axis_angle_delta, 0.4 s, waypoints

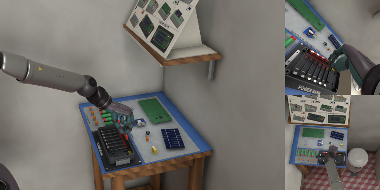R 560 -53 71, 1 -18 -98, 95 -32 6, 1, tips 15 39 124, 24 54 126, 7 55 125, -10 42 56, -22 41 51. Base. Camera -9 -928 771, 53 71 -47, 80 -60 0

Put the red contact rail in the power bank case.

position: 0.1 0.4 -2.1; rotation: 0.33 -0.05 -0.94 1.2; gripper: 0.0; thumb: 0.1 1.1 -0.4; index: -0.1 -0.6 -0.2; middle: 0.0 -0.5 -0.2; ring: 0.0 0.0 0.0; little: 0.1 -0.1 0.1
